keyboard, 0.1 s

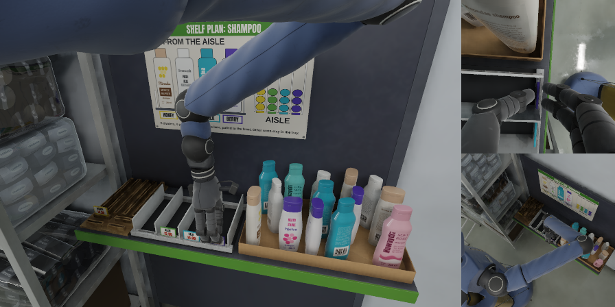R -53 545 598, 13 99 -7, -25 -3 -97, 11, tips 0 -17 176, 15 16 178, -15 16 178. Base. Camera 605, -1 45 90, 100 2 0

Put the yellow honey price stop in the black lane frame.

> a10 r11 w3
